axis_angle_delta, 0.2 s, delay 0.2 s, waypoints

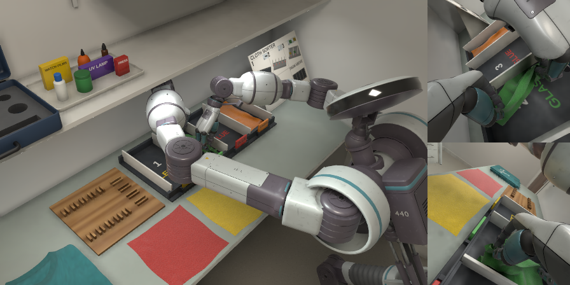R 764 17 59, 0 -6 -100, -4 100 -6, 0, tips 25 56 152, 30 76 153, 5 62 155. L 924 55 55, 4 27 -96, -4 96 26, 0, tips 22 -51 152, 30 -67 155, 6 -62 153. Base. Camera -143 965 1131, 53 -57 -63, -72 -69 2

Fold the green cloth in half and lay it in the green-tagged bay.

right position: -0.3 1.8 -1.5; rotation: -0.35 0.26 -0.90 0.1; gripper: 0.1; thumb: -0.1 2.2 -1.0; index: -0.1 -1.1 -0.4; middle: 0.2 -0.9 -0.5
left position: 0.0 2.1 -1.5; rotation: 0.99 0.05 -0.10 2.1; thumb: 0.3 -2.2 -0.9; index: -0.1 1.6 -0.7; middle: 0.0 0.4 -0.2
base: 0.1 0.0 0.0
